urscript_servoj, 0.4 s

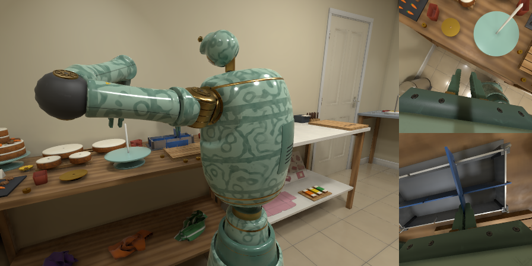R joints 97 34 -93 65 123 -104 93, 611 -264 926, -1 0 -100, -50 -87 0, 2. L joints 124 75 -89 134 129 -112 81, 411 305 1107, 40 0 -92, -24 -97 -10, 22. Torso joints 294. Base. Camera -253 689 1222, 57 -79 -22, -82 -58 -3
servoj([1.6847, 0.5848, -1.6198, 1.1305, 2.1432, -1.8073, 1.6309]) # right
rq_move(249) # right
servoj([2.1724, 1.3135, -1.5470, 2.3414, 2.2576, -1.9613, 1.4105]) # left
rq_move(205) # left
set_torso([0.294])
set_base([0.000, 0.000, 0.0000])

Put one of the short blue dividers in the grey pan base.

servoj([1.6501, 0.5816, -1.6173, 1.1238, 2.1056, -1.7687, 1.6113]) # right
rq_move(255) # right
set_base([0.000, 0.000, -0.0003])
